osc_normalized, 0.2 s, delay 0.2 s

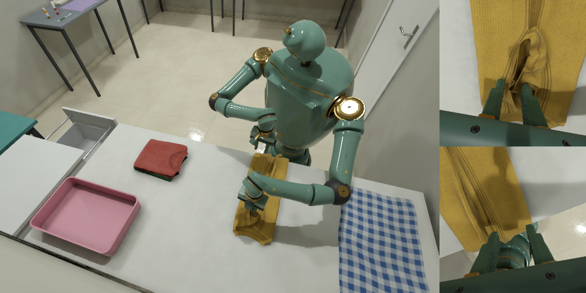R 328 44 102, 0 0 -100, 45 -89 0, 40. L 545 228 52, -1 0 -100, -41 91 0, 25. Base. Camera 858 490 964, -34 -52 -78, -81 58 -3

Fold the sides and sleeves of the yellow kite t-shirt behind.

[0.000, 0.000, 0.000, 0.000, 0.000, 0.000, 0.27, -0.002, 0.010, 0.000, 0.000, 0.000, 0.000, 0.73, 0.000, 0.000, 0.000]
